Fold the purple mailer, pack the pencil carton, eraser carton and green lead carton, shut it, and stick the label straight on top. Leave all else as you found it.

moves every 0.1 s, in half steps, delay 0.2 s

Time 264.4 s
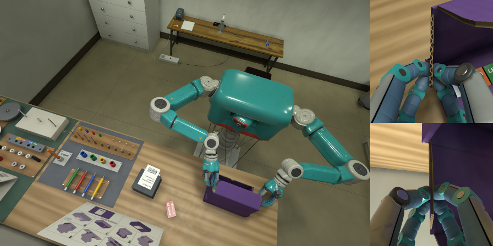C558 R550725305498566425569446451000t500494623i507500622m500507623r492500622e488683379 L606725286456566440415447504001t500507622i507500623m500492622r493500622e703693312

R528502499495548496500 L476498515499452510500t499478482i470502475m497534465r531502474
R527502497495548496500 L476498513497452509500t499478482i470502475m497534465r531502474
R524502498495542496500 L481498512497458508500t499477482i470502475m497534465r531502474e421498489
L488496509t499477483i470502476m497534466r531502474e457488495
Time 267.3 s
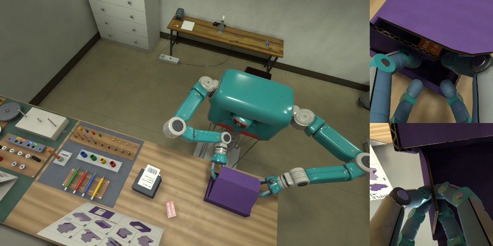C558 R559738316482523404558424471001t500493623i508500623m500508623r492500622e502696367 L610740303427567487443451566033t500524623i523500623m500477623r476500623e720688321

hold
hold
L527488503t500507500i509500500m500493500r493500500
L552478504t500516500i520500500m500484500r485500500
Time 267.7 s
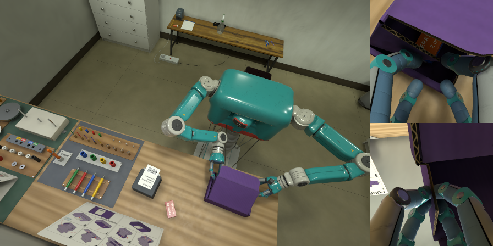C558 R559738317484521404561425474001t500493623i508500623m500508623r492500622e502696367 L611740303427567487443451566033t500524623i523500623m500477623r476500623e720688321

L563464501503494497500t500521500i529500499m500479500r479500500
L556450499510488491500i520500499
L538424490521476484500i508500500
Rm501476484r520499487 L521404484528466476500
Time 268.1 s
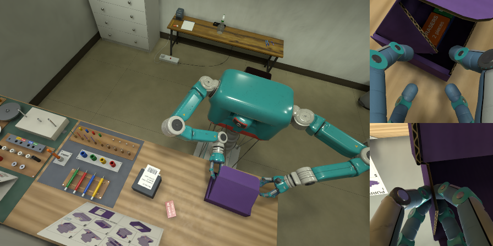C558 R559738317485521403561425474001t500493623i508500623m500508623r492500622e502696367 L621735303429569486440451563066t500541624i543500623m500461624r461500623e729681330

L503400486532460471500i498500500e461446480
L486410493533460472500
L454436505533460472500
L421460519533460472500
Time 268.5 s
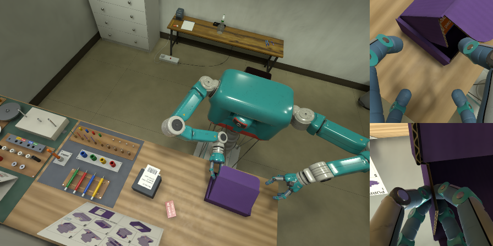C558 R559738317485521403561425474002t500493623i508500623m500508623r492500622e502695367 L625716300446583486419454536077t500546623i547500623m500455623r455500623e722671327

L401476527532460469500
L396484529532460471500
Rm501476483 L395498526532460471500
L394512524532460471500e346484486
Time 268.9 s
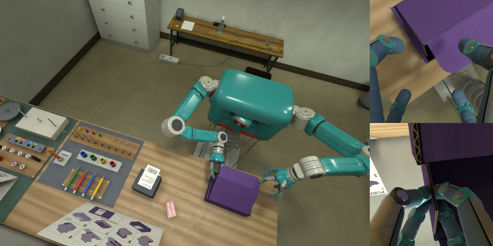C558 R559738317485521403561425474002t500493623i508500623m500508623r492500622e502695367 L608709304470595495405470500077t500546623i546500623m500455623r454500623e692664314

L394522524532460471500
L402526520530462475500
L431532514521472482500
L461534507512486489500
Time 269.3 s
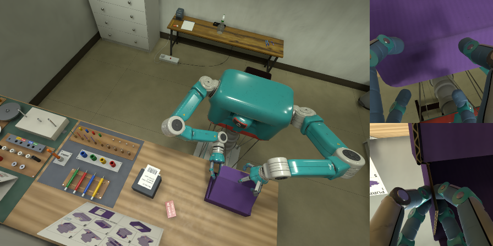C558 R559738317485521403561425474002t500493623i508500623m500508623r492500622e502695367 L586712310491599512406496467077t500546623i546500623m500455623r454500623e660663314

L486532504503494497500
Rm501476483r519500488 L497528501500498500500
Rm501476483 L502516501
Rm501476483
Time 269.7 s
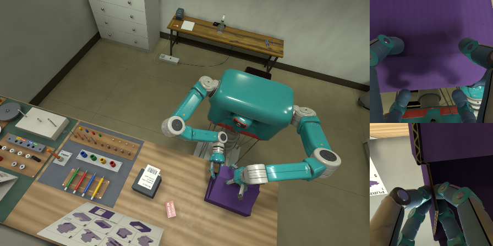C558 R559738317485521403561425474002t500493623i508500623m500508623r492500622e502695367 L579719312497598519410505457077t500546623i546500623m500455623r454500623e653667314

Rm501476483
Rm501476483 Lm500499500
Rm501476483
Rm501476483
Rm501476483
Rm502476483 L500500500
Ri477500483m502476482
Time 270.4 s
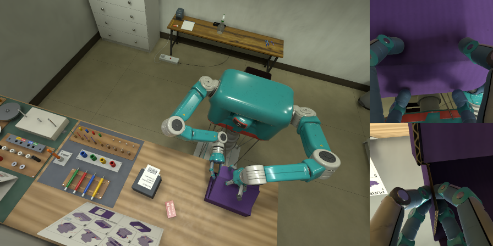C558 R559738317485521403561425474002t500493623i508500623m500508623r492500622e502695367 L579721312496598519410505457078t500546623i546500623m500454623r454500623e653668314

Rm502476482
Rm502476483
Rt501516490m502476483
Rt500508496i487500493m501487493r510500495
Rt500501500i499500500m500499500r501500500
Rt500499500i501500500m500501500r499500500
Rt500497500i503500500m500502500r497500500
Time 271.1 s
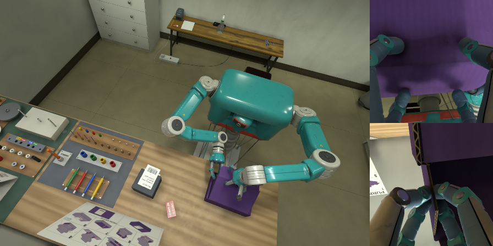C558 R559738317485521403561425474002t500493624i509500624m500509624r492500622e502695367 L579721312496598519410505457078t500546623i546500623m500454623r454500623e653668314

Rt500496499i503500499m500503499r496500499
Rt500491499i507500499m500508499r491500500
Rt500482499i516500499m500517499r483500501
Rt500478498i518500499m500519499r482500501 Lm500501500
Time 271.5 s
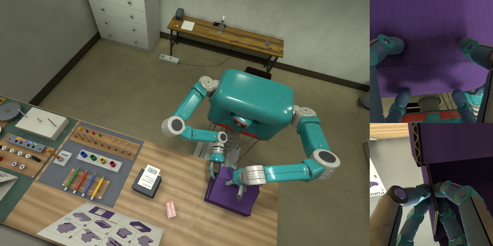C558 R559739317485522404561425473009t500489623i512500624m500512623r489500622e502696367 L579721312496598519410505457079t500546623i546500623m500454623r454500623e653668314

Rt500485499i513500500m500513500r488500500
Rt500495500r494500500
Rt500501501
hold
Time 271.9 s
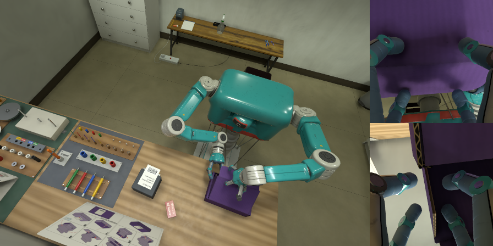C558 R559739317485522404561425473047t500468622i528500623m500529623r472500623e502696367 L579721312496598519410505457078t500546623i546500623m500454623r454500623e653668314

hold
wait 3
R504496508
R506494519500502500500
R509494529
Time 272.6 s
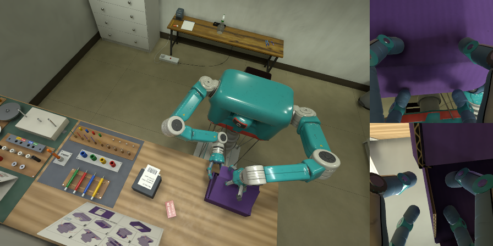C558 R559739317484522404561425473046t500470623i529500623m500530623r471500623e502696367 L579721312496598519410505457078t500546623i546500623m500454623r454500623e653668314

R508494531499504502500
R500494530 Lm500501500
R486494527500502500500 Lm500502500
R470494523503502499500e474486514
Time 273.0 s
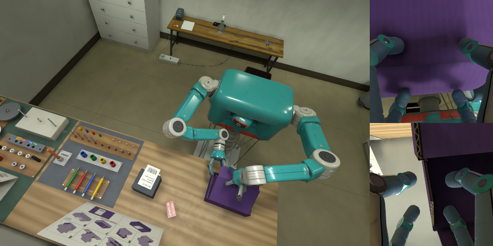C558 R560738323482522404561426472046t500470623i529500623m500530623r471500623e504698366 L579721312496598519410505457078t500546623i546500623m500454623r454500623e653668314

R457496519506500500500
R454496505521500501500 Li499500500
R458492487540502501500
R466488477551502499500
